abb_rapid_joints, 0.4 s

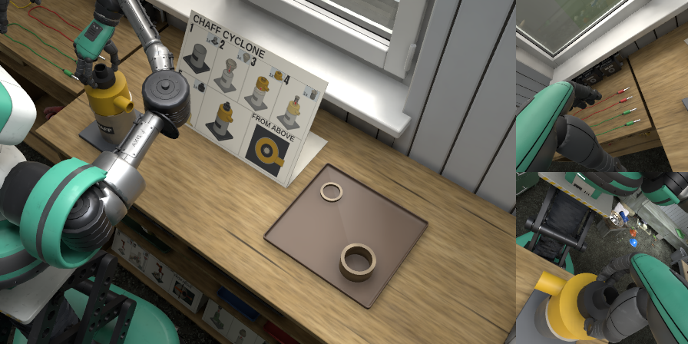R joints 102 6 -82 61 127 -107 -99, 449 44 227, 0 1 -100, -96 29 0, 53, tips 15 13 124, 23 81 126, 6 81 126, -10 41 65, -22 39 59. L joints 114 74 -73 123 83 -90 47, 452 259 331, 0 0 -100, -100 0 0, 96, tips 15 12 123, 21 -106 124, 4 -106 125, -13 -107 122, -28 -104 102. Torso joints 228. Base. Camera -296 -750 1262, 52 26 -82, 45 -89 0
T_ROB_R: MoveAbsJ [102.4,6.1,-82.4,61.2,126.9,-107.5,-99.4], vmax, fine, tool0;
T_ROB_R: g_MoveTo 53.0;
T_ROB_R: Set_thumb [14.9,12.7,124.4];
T_ROB_R: Set_index [23.4,80.7,125.5];
T_ROB_R: Set_middle [6.0,80.7,125.6];
T_ROB_R: Set_ring [-9.8,40.7,65.5];
T_ROB_R: Set_little [-21.7,39.5,59.4];
T_ROB_L: MoveAbsJ [114.3,74.4,-73.5,122.5,83.4,-89.9,47.4], vmax, fine, tool0;
T_ROB_L: g_MoveTo 96.0;
T_ROB_L: Set_thumb [15.1,12.0,123.1];
T_ROB_L: Set_index [21.1,-105.7,124.2];
T_ROB_L: Set_middle [4.0,-106.3,125.3];
T_ROB_L: Set_ring [-12.5,-106.9,121.6];
T_ROB_L: Set_little [-28.1,-104.4,102.2];
Set_torso [228.4];
Set_base [0.0,0.0,0.0];

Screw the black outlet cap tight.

T_ROB_R: MoveAbsJ [102.4,6.2,-82.4,61.3,126.9,-107.5,-99.4], vmax, fine, tool0;
T_ROB_R: g_MoveTo 33.8;
T_ROB_R: Set_thumb [17.4,47.3,115.9];
T_ROB_R: Set_index [22.4,63.9,122.5];
T_ROB_R: Set_middle [6.0,64.0,120.7];
T_ROB_R: Set_ring [-9.8,40.7,62.5];
T_ROB_R: Set_little [-20.7,39.5,56.4];
T_ROB_L: MoveAbsJ [114.3,74.4,-73.5,122.6,83.4,-90.0,47.4], vmax, fine, tool0;
Set_base [0.0,-0.1,0.0];
